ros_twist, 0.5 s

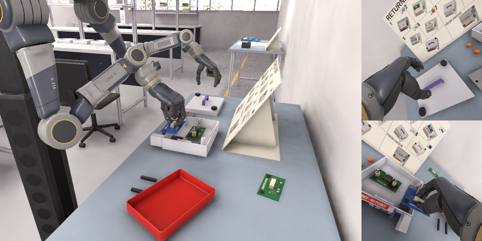R 429 -62 106, 6 -1 -100, 96 -27 6, 8, tips 15 34 124, 24 56 126, 6 56 125, -10 42 57, -22 42 51. L 552 354 127, 0 0 -100, -97 26 0, 66, tips 15 -6 124, 24 -88 126, 7 -87 125, -10 -40 66, -21 -39 59. Base. Camera 501 -794 447, -6 91 -42, 100 7 1

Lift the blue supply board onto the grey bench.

right_twist: {linear: {x: -0.078, y: -0.108, z: -0.008}, angular: {x: 0.00, y: 0.00, z: 0.00}}
right_gripper: {position: 0.000}
right_thumb: {thumb_x: 0.000, thumb_y: 0.000, thumb_z: 0.000}
right_index: {index_x: 0.000, index_y: 0.000, index_z: 0.000}
right_middle: {middle_x: 0.000, middle_y: 0.000, middle_z: 0.000}
right_ring: {ring_x: 0.000, ring_y: 0.000, ring_z: 0.000}
right_little: {little_x: 0.000, little_y: 0.000, little_z: 0.000}
left_twist: {linear: {x: 0.000, y: 0.001, z: 0.000}, angular: {x: 0.00, y: 0.00, z: 0.00}}
left_gripper: {position: 0.067}
left_thumb: {thumb_x: 0.000, thumb_y: 0.000, thumb_z: 0.000}
left_index: {index_x: 0.000, index_y: 0.000, index_z: 0.000}
left_middle: {middle_x: 0.000, middle_y: 0.000, middle_z: 0.000}
left_ring: {ring_x: 0.000, ring_y: 0.000, ring_z: 0.000}
left_little: {little_x: 0.000, little_y: 0.000, little_z: 0.000}
cmd_vel: {linear: {x: 0.000, y: 0.000}, angular: {z: 0.000}}
